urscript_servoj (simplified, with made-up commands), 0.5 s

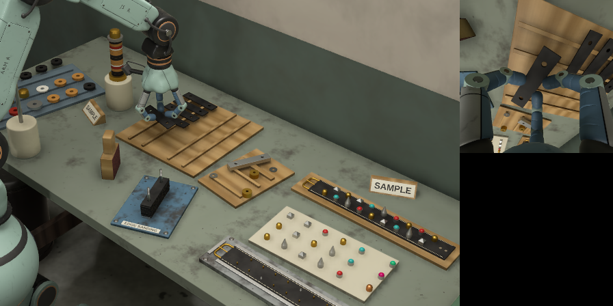R joints 15 12 105 4 51 -4, 425 -111 81, -1 0 -100, 98 -21 0, 24, tips 0 -25 133, 15 10 131, -15 10 131. Torso joints 147. Base. Camera -756 -1235 1133, 65 49 -58, 62 -78 2
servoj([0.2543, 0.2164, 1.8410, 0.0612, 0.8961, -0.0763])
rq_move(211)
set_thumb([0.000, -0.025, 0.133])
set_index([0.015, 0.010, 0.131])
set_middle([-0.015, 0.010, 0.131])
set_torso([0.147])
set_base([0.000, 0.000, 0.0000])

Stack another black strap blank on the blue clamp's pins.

servoj([0.4569, 0.1024, 1.9957, 0.1102, 0.8737, 0.0656])
rq_move(238)
set_thumb([0.000, -0.020, 0.130])
set_index([0.013, 0.007, 0.130])
set_middle([-0.013, 0.007, 0.130])
